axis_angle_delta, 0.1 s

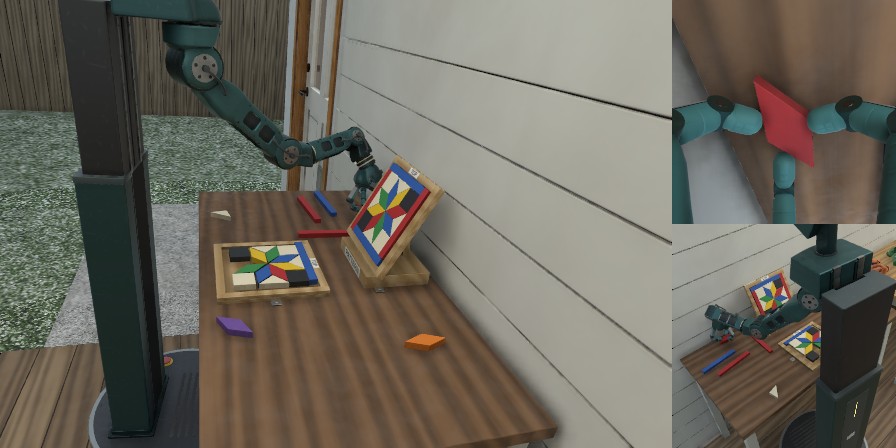R 585 232 846, 1 1 -100, -83 55 0, 39, tips 0 -27 136, 25 14 136, -24 14 136. Base. Camera 236 -1141 1431, 17 89 -42, 99 -14 9

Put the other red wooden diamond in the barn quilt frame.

position: -1.4 0.0 2.3; rotation: 0.63 -0.23 -0.74 12.2; gripper: 2.3; thumb: 0.0 0.1 -0.1; index: -0.4 -0.2 -0.1; middle: 0.2 -0.1 -0.1
